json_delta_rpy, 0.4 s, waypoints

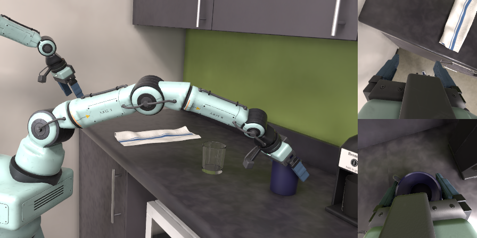R 154 -880 968, 47 -54 -70, -75 -66 0, 94. L 383 -13 1074, 42 -27 -87, -54 -84 0, 94. Camera -988 -802 1373, 94 23 -24, 26 -96 6

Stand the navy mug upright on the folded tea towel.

{"right": {"position": {"x": 0.5, "y": -0.3, "z": 7.2}, "rotation": {"roll": 0.1, "pitch": 0.0, "yaw": 0.0}, "grip": 0.81}, "left": {"position": {"x": 0.3, "y": -0.4, "z": -0.2}}}
